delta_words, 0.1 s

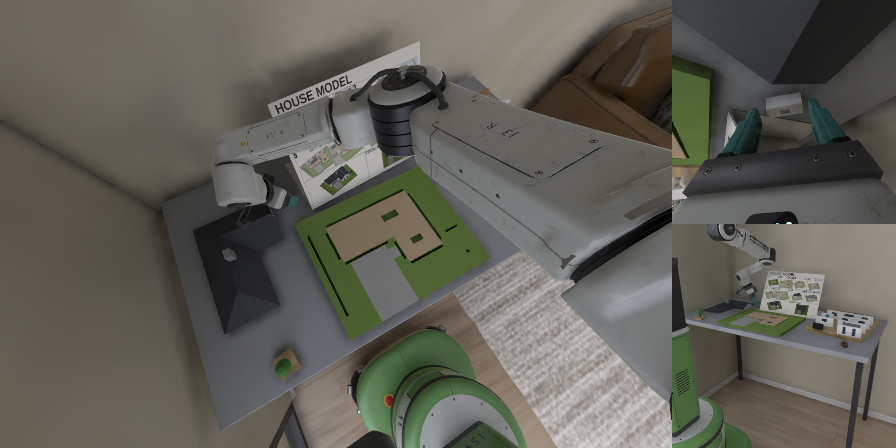R -155 585 316, 18 90 40, -91 0 41, 66. Base. Head -29 69. Camera 1403, 0 93 36, 100 0 0

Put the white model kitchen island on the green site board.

R right 4 down 10 away 8 tipaway 0 B500500500 E500500
